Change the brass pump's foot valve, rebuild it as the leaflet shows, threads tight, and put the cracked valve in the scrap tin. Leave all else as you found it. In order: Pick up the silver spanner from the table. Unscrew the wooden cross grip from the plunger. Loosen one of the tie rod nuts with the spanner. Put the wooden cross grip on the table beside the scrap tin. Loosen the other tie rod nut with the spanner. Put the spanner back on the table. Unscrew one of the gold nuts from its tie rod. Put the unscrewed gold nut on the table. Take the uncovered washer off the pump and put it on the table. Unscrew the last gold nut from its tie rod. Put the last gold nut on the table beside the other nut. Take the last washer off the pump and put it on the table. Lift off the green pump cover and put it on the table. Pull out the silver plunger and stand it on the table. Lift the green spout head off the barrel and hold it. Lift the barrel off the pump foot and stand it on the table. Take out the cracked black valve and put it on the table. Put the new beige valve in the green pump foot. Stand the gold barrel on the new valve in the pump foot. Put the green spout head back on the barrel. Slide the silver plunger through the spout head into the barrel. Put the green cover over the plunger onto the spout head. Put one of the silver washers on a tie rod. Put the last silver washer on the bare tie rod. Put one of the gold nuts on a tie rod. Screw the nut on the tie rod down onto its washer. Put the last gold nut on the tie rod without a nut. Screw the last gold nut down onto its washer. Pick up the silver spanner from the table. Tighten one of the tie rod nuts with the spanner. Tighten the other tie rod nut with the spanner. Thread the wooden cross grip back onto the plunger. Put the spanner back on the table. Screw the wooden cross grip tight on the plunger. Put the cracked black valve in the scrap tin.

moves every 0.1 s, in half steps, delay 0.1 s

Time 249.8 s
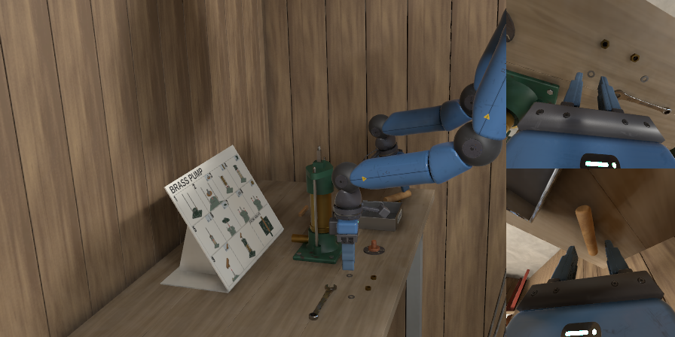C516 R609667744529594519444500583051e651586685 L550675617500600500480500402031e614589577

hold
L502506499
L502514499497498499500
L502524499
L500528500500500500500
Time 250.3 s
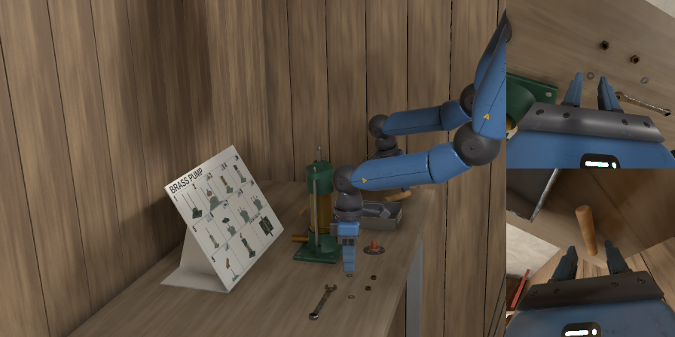C516 R609667744529594519444500583051e651586685 L550676617500600500481500402031e613589578

L500524500
L500514500
L500506500
hold
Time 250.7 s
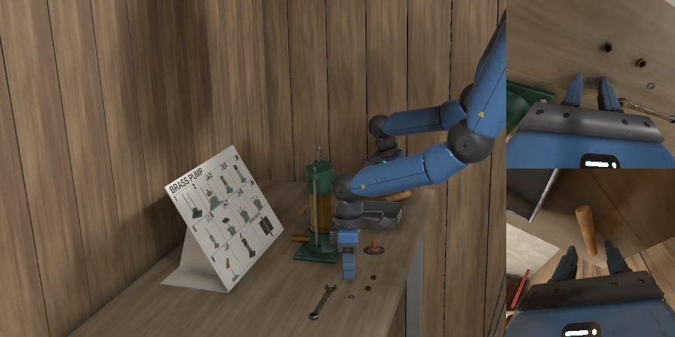C516 R609667744529594519444500583051e651586685 L550681617500600500481500402030e611588579

hold
L502504499500500500480
hold
hold
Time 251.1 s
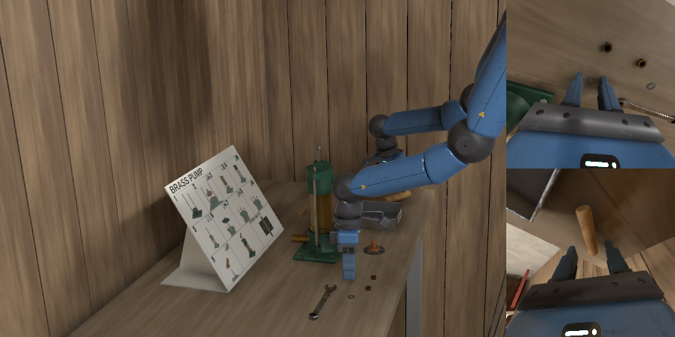C516 R610667744529594519444500583051e651586685 L550681617500600500481500402030e611588579

hold
hold
L499504498
hold
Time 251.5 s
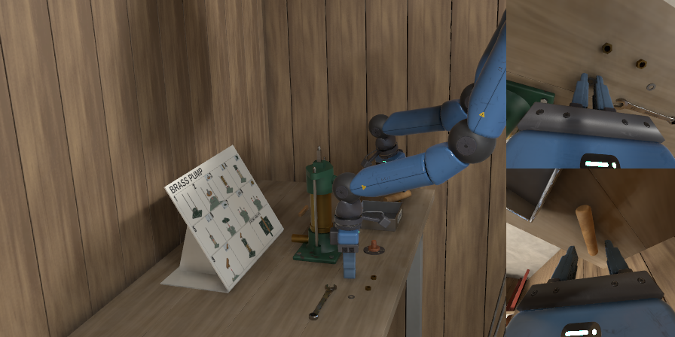C516 R610667744529594519444500583051e651586685 L550681617500600500481500402014e611588579

hold
L500490500500500500493
L498472501500500500493
L495452504500500500493
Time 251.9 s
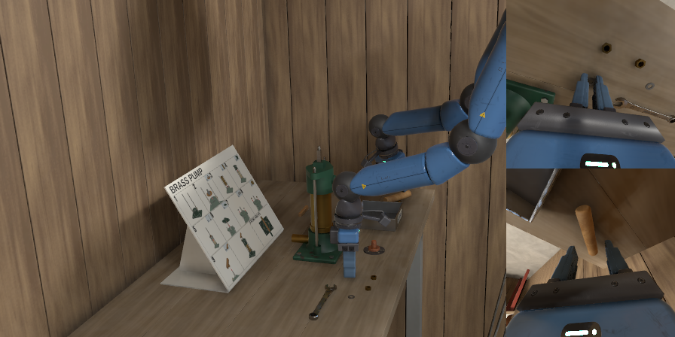C516 R609667744529594519444500583051e651586685 L550680617500600500481500402014e612588579

L495436509
L490418519501502502500
L485404527
L481398533501502502500
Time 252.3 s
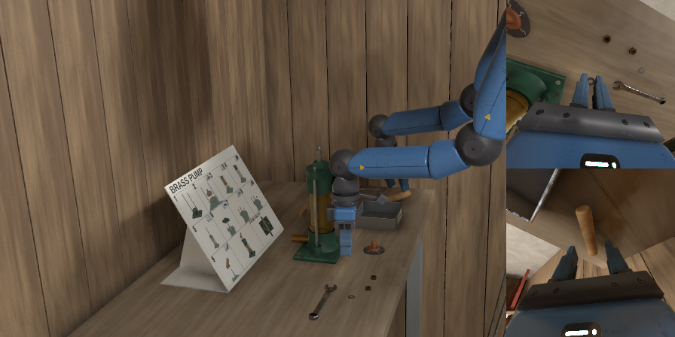C516 R610667744529594519444500583051e651586685 L548664620499600501480500402014e615589577

L478398537501502502500
L478398537501502502500
L478398537501504502500
L478398537
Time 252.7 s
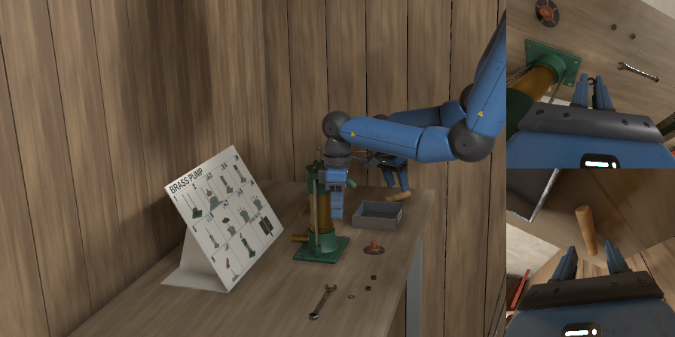C516 R609667744529594519444500583051e651586685 L543642627497600501479501402014e612588580

L476398537503502501500
L476402542503502501500
L474410547500502500500
L471430552497502499500
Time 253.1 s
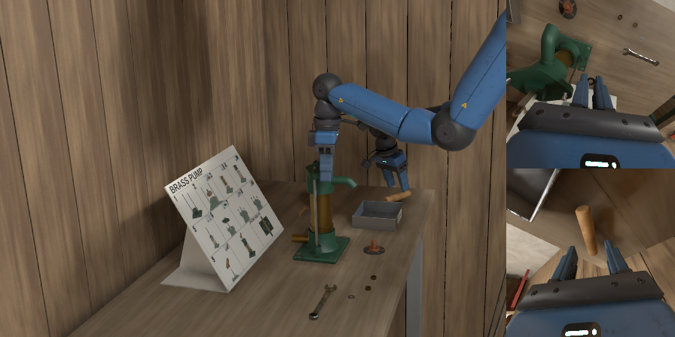C516 R609667744529594519444500583051e651586685 L538620636496600503477502403014e604583587

L472452554497502497500
L479480545496500495500
L486504529498500494500
L494518513
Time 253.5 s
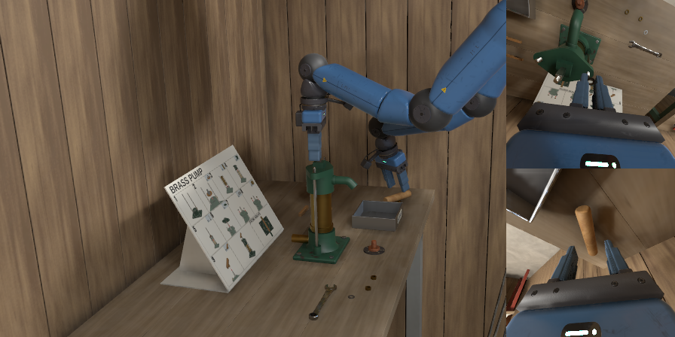C516 R609667744529594519444500583051e651586685 L533612647499600500476500403014e594574597

L499520503500500500500
hold
L502504499
hold
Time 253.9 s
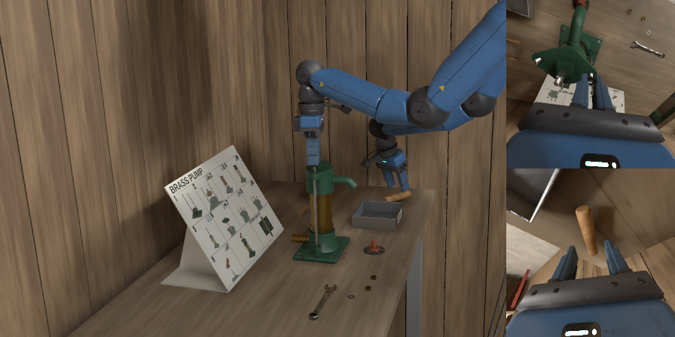C516 R609667744529594519444500583051e651586685 L532615648500600500476500403014e593572599

hold
hold
hold
hold
L501504497
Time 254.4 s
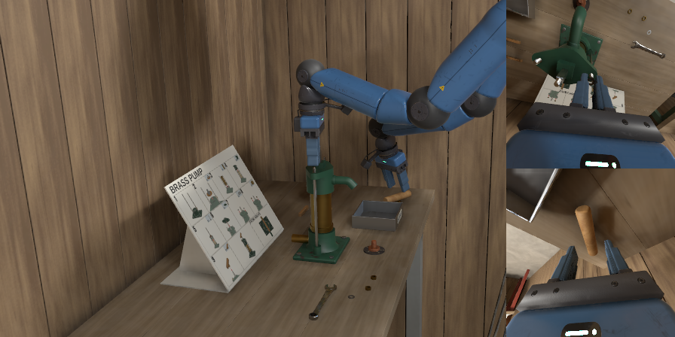C516 R609667744529594519444500583051e651586685 L532615648500600500476500403014e594572599

L501508497502500499500
L499510498
L500510500
hold
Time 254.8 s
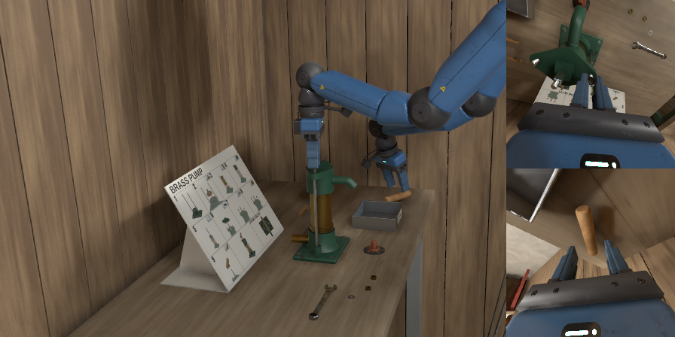C516 R609667744529594519444500583051e651586685 L532617647500600500476500403014e594573598

L500504500
hold
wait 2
L500502500
L500506500
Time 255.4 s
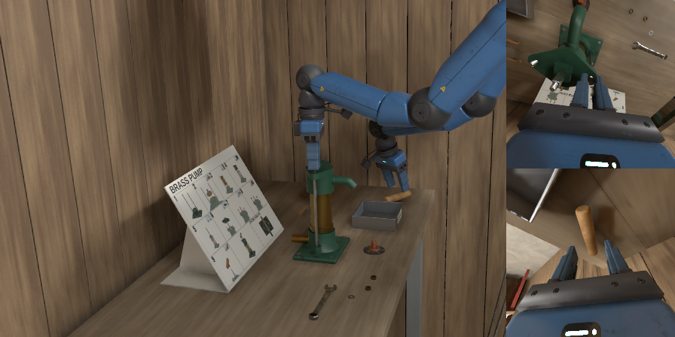C516 R609667744529594519444500583051e651586685 L533618647500600500476500403014e594573598

L499510498
L499510498
L500510500
L500508500
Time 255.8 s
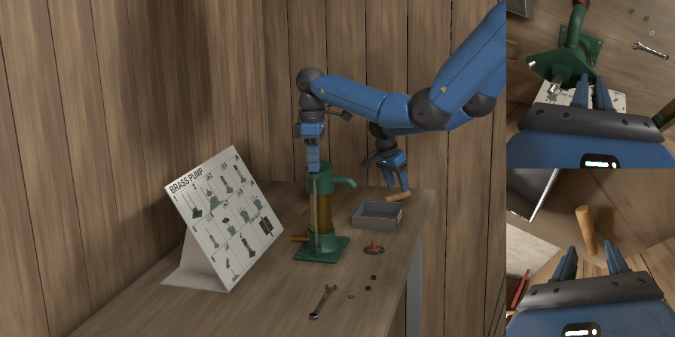C516 R610667744529594519444500583051e651586685 L533620647500600501476501403014e594573598

L500506500
hold
hold
L500500500
L500498500500500500511
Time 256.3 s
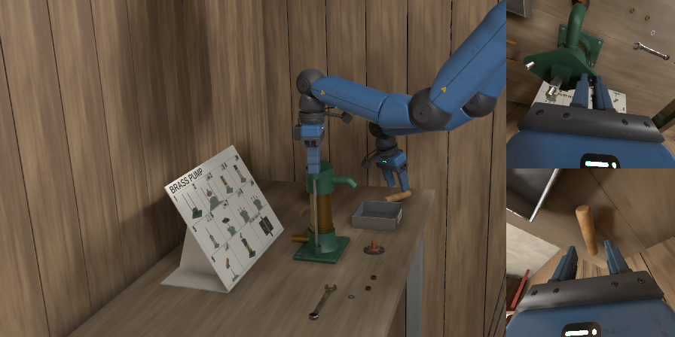C516 R610667744529594519444500583051e651586685 L533621647500600500476500403014e594573598

hold
hold
hold
hold
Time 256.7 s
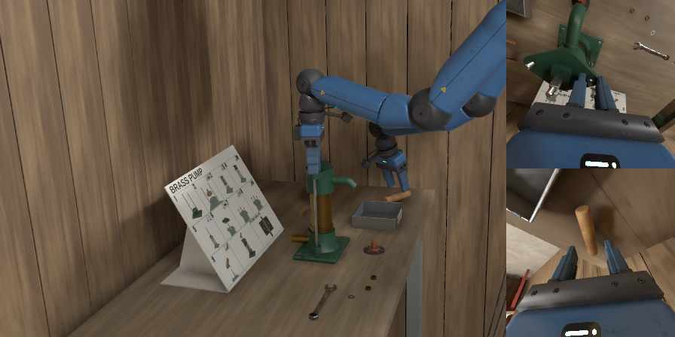C516 R609667744529594519444500583051e651586685 L532621647500600500476500403025e594573598

hold
L500498500
L500488500
L501474497500500500505
L502468495
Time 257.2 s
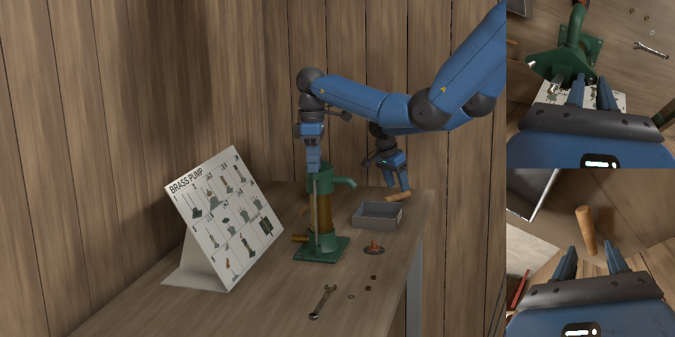C516 R609667744529594519444500583051e651586685 L532619647500600500476500403025e594573598

L503468490500502500500
L503474471503504503500
L506486450506506504500
L509512436504506505500
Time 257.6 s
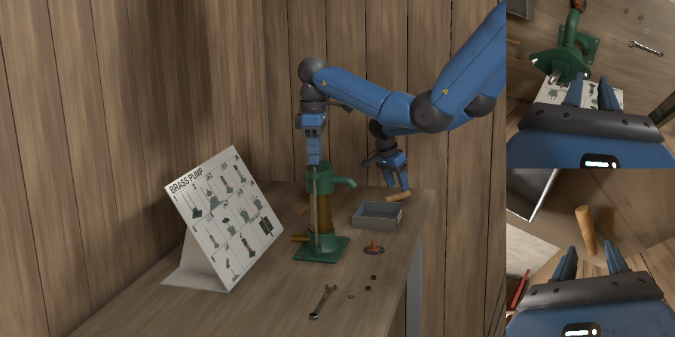C516 R609667744529594519444500583051e651586685 L533613643498600502474502403030e595574596

L513536430501508504500
L517558429501510502500
L519570428500510500500
L519574430497510499500
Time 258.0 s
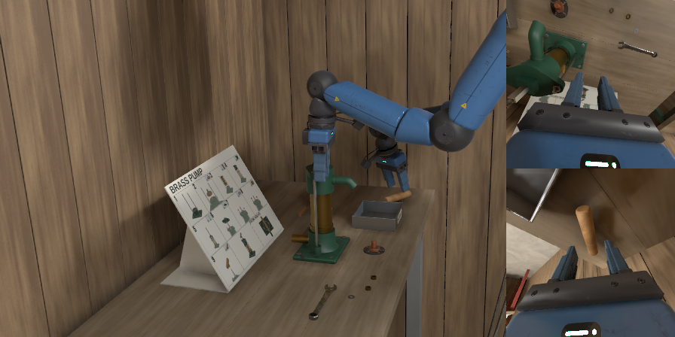C516 R609667744529594519444500583051e651586685 L536622628496600504468503405030e602583586

L518574432497510499500
L518574432497510499500
L518576432497510499500
L518576432497510499500
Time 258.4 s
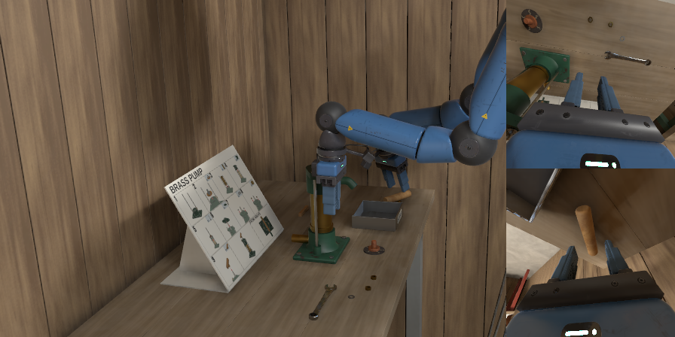C516 R609667744529594519444500583051e651586685 L540638613498600503460502408030e611588576

L520574432497510499500
L519574434497510499500
L518576437497510499500
L518574441497508499500
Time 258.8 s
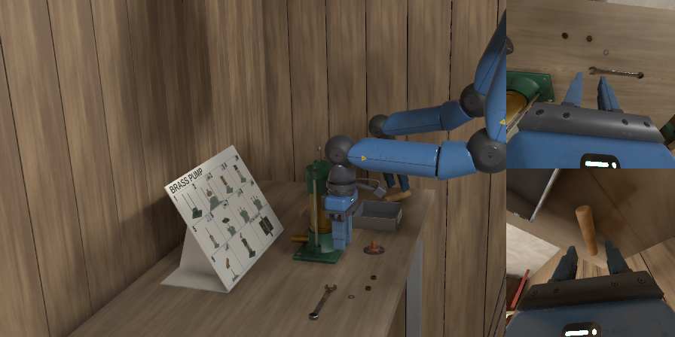C516 R609667744529594519444500583051e651586685 L544655598499600501453501412030e618591570

L514570449497508499500
L510560466
L505548481
L501534493500502500500
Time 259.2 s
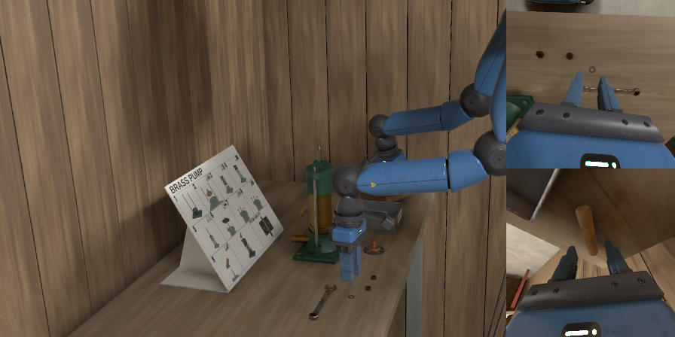C516 R609667744529594519444500583051e651586685 L547670589501600500449500414030e621592567

L499524498
L500512500
hold
hold
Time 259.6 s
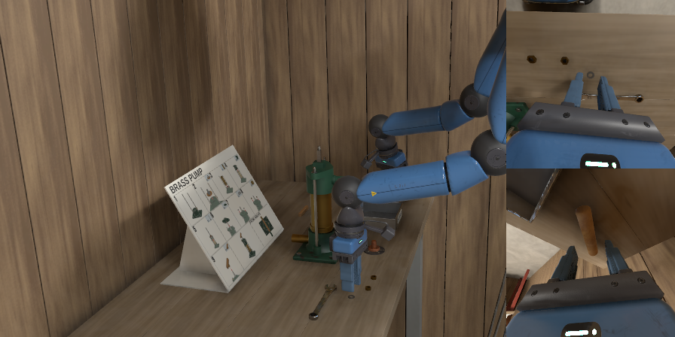C516 R609667744529594519444500583051e651586685 L547675588501600500449501414030e620592567

hold
hold
L498506501
L499516503499498503500
L499526503
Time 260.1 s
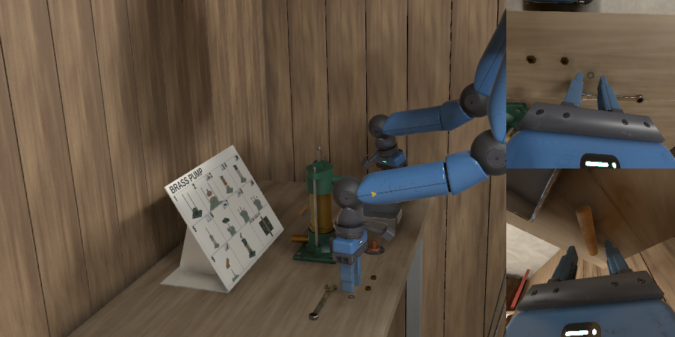C516 R609667744529594519444500583051e651586685 L547675588501600500449500414030e620592567

L500530500500500500500
L499524498
L500516500
L500506500
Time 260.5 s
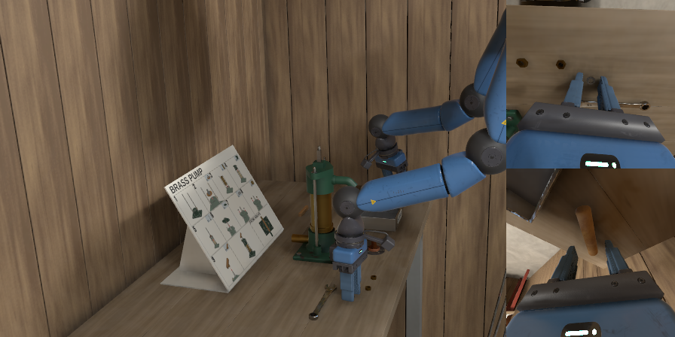C516 R609667744529594519444500583051e651586685 L547681588500600500449500414030e617591568

L500504500500500500481
hold
hold
hold
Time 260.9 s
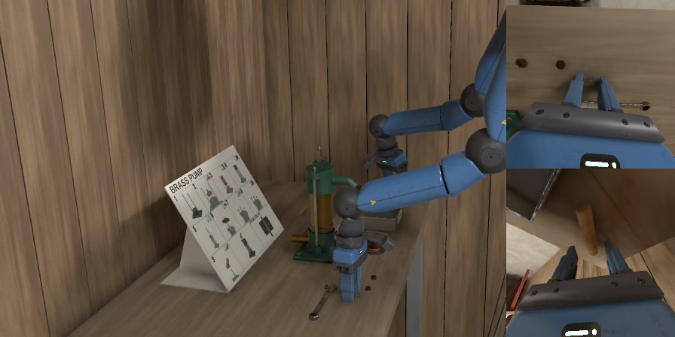C516 R610667744529594519444500583051e651586685 L547681588500600500449500414023e617591568

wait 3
L502504499500500500496
hold
hold
L502490499500500500490
L503476501
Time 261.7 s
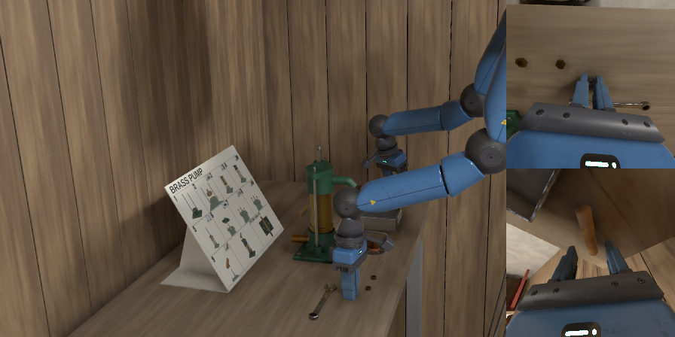C516 R610667744529594519444500583051e651586685 L546681588500600500449500414014e617591568

L500462506
L501454514
L503442533
L504430554
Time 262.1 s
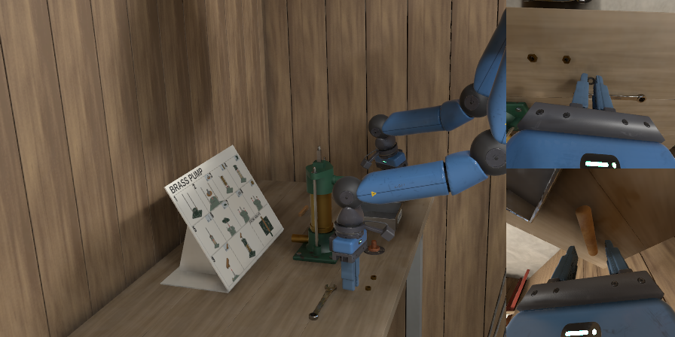C516 R609667744529594519444500583051e651586685 L547674590500600500449500414014e620592567

L504424569500498500500
L505424578
L506426579502500499500
L506428579502500499500
